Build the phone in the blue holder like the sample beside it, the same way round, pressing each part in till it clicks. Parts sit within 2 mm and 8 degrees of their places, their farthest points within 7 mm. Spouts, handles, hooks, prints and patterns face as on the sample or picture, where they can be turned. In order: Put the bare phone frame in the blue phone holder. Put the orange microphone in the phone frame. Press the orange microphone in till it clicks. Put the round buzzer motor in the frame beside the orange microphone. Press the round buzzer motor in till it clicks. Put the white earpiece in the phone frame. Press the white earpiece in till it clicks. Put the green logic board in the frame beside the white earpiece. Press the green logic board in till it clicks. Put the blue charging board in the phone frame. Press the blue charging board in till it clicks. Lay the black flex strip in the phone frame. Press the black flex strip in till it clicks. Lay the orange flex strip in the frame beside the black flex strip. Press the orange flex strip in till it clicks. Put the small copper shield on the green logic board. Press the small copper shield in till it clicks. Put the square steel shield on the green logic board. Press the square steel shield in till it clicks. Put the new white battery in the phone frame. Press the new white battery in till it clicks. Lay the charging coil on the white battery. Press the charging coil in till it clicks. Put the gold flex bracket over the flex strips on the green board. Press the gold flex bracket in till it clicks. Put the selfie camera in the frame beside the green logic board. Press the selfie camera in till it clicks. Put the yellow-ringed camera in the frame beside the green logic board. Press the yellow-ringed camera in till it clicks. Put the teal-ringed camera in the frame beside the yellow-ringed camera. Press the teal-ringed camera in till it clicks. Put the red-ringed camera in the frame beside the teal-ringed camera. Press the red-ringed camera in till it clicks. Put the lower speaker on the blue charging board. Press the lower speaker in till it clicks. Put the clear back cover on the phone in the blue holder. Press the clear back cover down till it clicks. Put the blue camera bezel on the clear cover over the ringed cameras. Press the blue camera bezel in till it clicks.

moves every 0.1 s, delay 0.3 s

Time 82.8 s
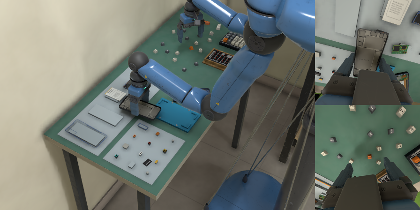C546 R538798646500600499592500538094e599749595 L484803538500600500547500588074e547759495

L544503498500503499500
L536505499500503499500
L524505500
L513505500
L505505500
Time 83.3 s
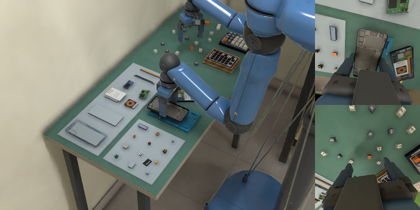C546 R538797646500600499592500538094e599749595 L511804536500600500553500585074e566763483

L501504500
hold
hold
hold
hold
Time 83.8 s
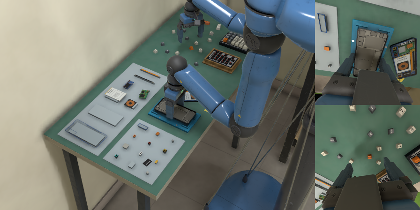C546 R538798646500600499592500538094e599749595 L516806536500600500554500584074e570763479

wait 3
L499500500
L499501500
L499503500
L500505500
L500505500
L500504500
L500503500
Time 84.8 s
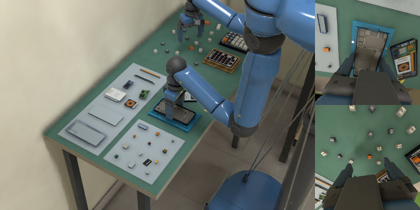C546 R538798646500600499592500538094e599749595 L515807536500600500554500584074e570763480

L501502500
hold
hold
L500500500500500500500
L500499500500500500513
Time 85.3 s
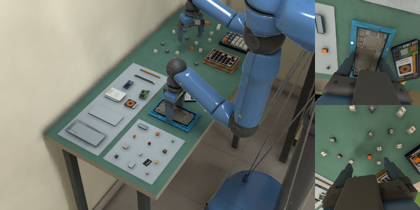C546 R538797646500600499592500538094e599749595 L516809537500600500554500584074e570763479

hold
hold
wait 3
L500499500
L500496499
L499492499500500500488
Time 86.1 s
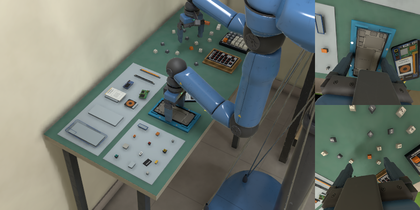C546 R538798646500600499592500538094e599749595 L516809537500600500554500584087e570763479

L496490497
L492489493500500500475
L484491487
L476493481500500500474
L469496477
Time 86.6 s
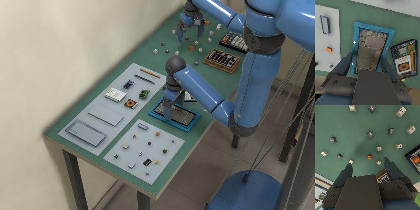C546 R538798646500600499592500538094e599749595 L514805535500600500554500584083e570763480

L466499474500500500488
L465500472
L464500472499500501488
L464500472
L465500473
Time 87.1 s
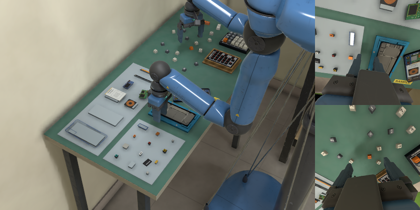C546 R538798646500600499592500538094e599749595 L497803522501600501554499584038e564763483

L470502476
L476504481
L484505488
L491504493
L497502497
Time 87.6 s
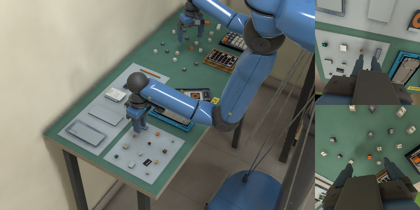C546 R538798646500600499592500538094e599749595 L480804510500600500554500584026e555761484

hold
hold
hold
hold
L500503500500501500497
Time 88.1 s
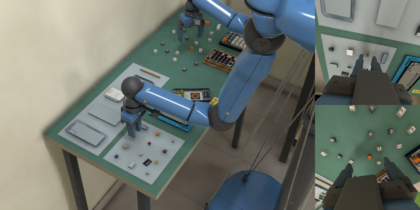C546 R538798646500600499592500538094e599749595 L476805507500600500554500584026e552761485

L500507500500501500497
L500508500
L500507500
L500505500
L500503500
hold
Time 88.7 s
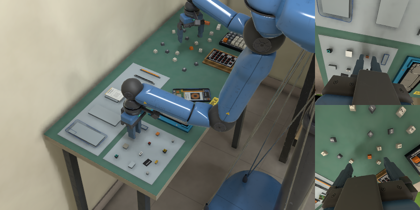C546 R538798646500600499592500538094e599749595 L476808507500600500555500583023e552761484

hold
L500500500500500500485
hold
hold
hold
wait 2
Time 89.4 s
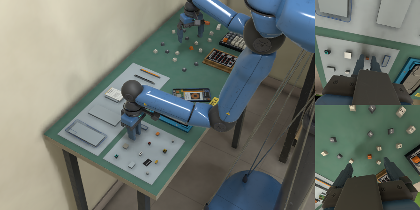C546 R538798646500600499592500538094e599749595 L476810507500600500555500583023e552761484

hold
hold
hold
L500500500
hold
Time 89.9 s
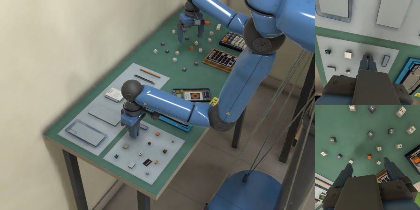C546 R538797646500600499592500538094e599749595 L476809507500600500555500583005e552761484

hold
L500499500500500500519
hold
hold
hold
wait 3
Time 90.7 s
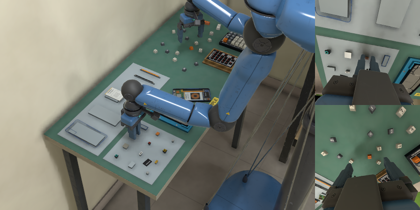C546 R538798646500600499592500538094e599749595 L476809507500600500555500583024e552761484

hold
hold
L499500500
hold
L500500500
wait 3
L499500499
L499501499
hold
L500501500
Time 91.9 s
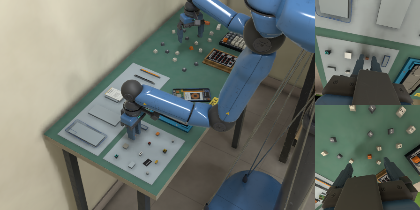C546 R538798646500600499592500538094e599749595 L476809507500600500555500583024e552761485

L500501500500501500483
hold
hold
hold
hold
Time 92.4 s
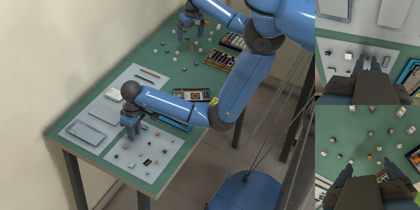C546 R538798646500600499592500538094e599749595 L475810507500600500556500583024e552761485

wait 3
L501497500
L501494500
L505490501
L511487504
L522488507
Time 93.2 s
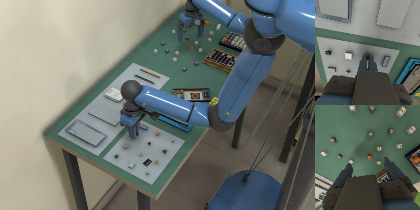C546 R538798646500600499592500538094e599749595 L476809507500600500556500583009e552761485

L532491509500499500500
L540495512
L545498514
L546500514
L546500514
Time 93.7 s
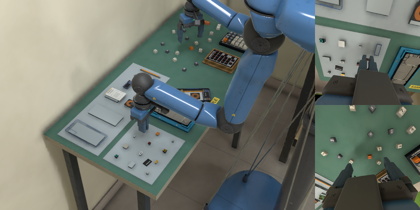C546 R538798646500600499592500538094e599749595 L490803511499600500555501583009e562763482

L546500514
L544501514500499499500
L539505512
L532508510
L521509507
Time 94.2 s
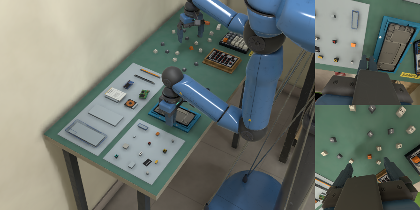C546 R538798646500600499592500538094e599749595 L513803518499600499555501584009e576763475

L511509504
L505508501
L501505500
hold
hold
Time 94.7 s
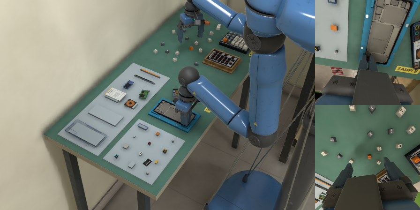C546 R538797646500600499592500538094e599749595 L526808522500600499554501584009e582762467

hold
hold
hold
hold
hold
L500501501
L500500501500500500507
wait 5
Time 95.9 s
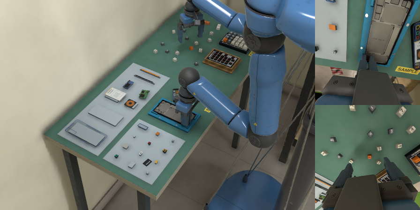C546 R538798646500600499592500538094e599749595 L526808522500600500554500584016e583761467

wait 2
L500499501
L500498502
L500498507
L501499510
L501501508
hold
L500502501
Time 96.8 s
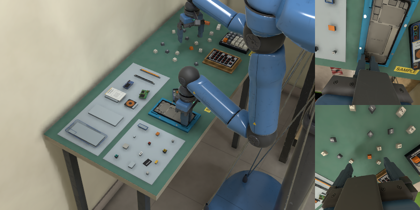C546 R538797646500600499592500538094e599749595 L526807524500600500554500584016e581762468

L500503500
L500505500
L500508499
L500510499
L501512500
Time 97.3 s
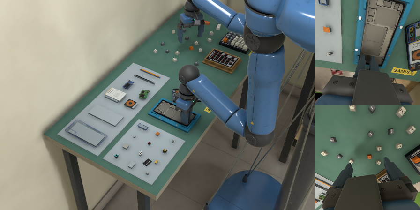C546 R538798646500600499592500538094e599749595 L526808526500600500554500584016e580762468

hold
L500512499
hold
hold
L501508499
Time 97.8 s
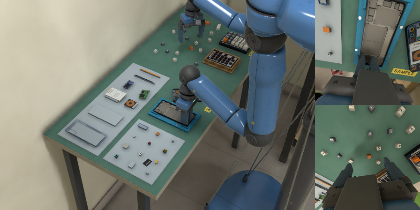C546 R538797645500600499592501538094e599749595 L526809526499600499554501584017e580762468

L501503499
L501499499
L500494499
L498489495
L495488490501500500503
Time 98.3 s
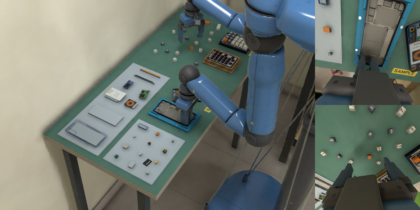C546 R538798646500600499592500538094e599749595 L526809526500600499554501584016e580762468

L490491481
L484493473500500500504
L479496466
L477499461
L477500460
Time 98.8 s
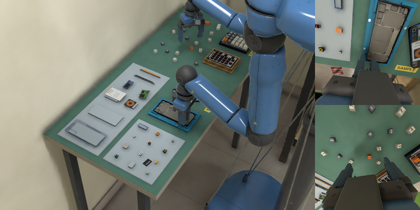C546 R538797646500600499592500538094e599749595 L522804519500600500554500584020e582762469

L477500460499500501503
L476500459
L475500459
L476500459
L476500459500500500503
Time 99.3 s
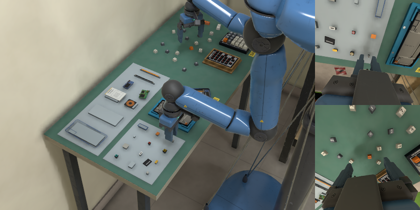C546 R538797646500600499592500538094e599749595 L508803496500600500554500584023e583762476

L476500459
L476500460499500500500
L479502465
L483505472
L489505482
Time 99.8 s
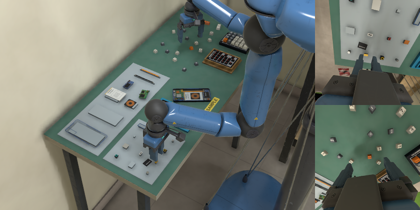C546 R538798646500600499592500538094e599749595 L495803476500600501554499584026e574763479

L494504490
L497502496
L499501499
L500500500
hold
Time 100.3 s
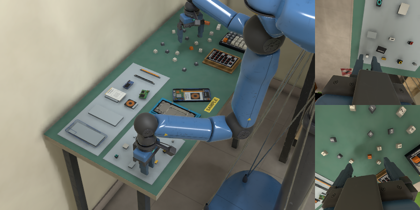C546 R538798646500600499592500538094e599749595 L488806464500600500554500584026e566763478

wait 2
L500503500500500500497
L501507501
L501508501
L500507500
L500506500
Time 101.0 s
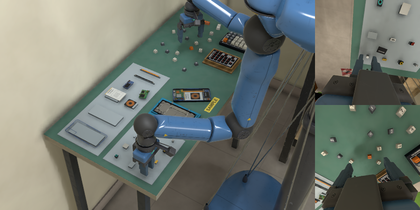C546 R538798646500600499592500538094e599749595 L488807465500600500554500584026e565763478

hold
hold
L500500500500500500484
hold
hold
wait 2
